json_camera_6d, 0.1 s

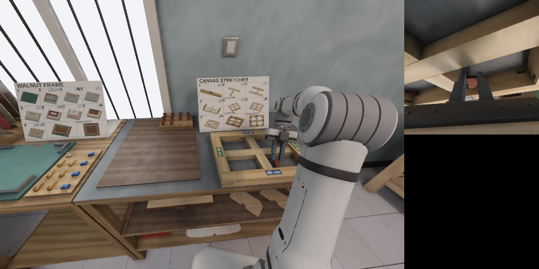R 323 100 583, -14 99 4, 97 15 -19, 19. Base. Camera 461, 0 -80 -60
{"arm": {"position": [0.323, 0.100, 0.583], "rotation": [0.195, -0.013, 0.981, 0.970, 0.149, -0.191], "gripper": 0.019}, "base": [0.000, 0.000, 0.000]}

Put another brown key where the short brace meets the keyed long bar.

{"arm": {"position": [0.321, 0.103, 0.583], "rotation": [0.196, -0.013, 0.981, 0.970, 0.149, -0.191], "gripper": 0.017}, "base": [0.000, 0.000, 0.000]}
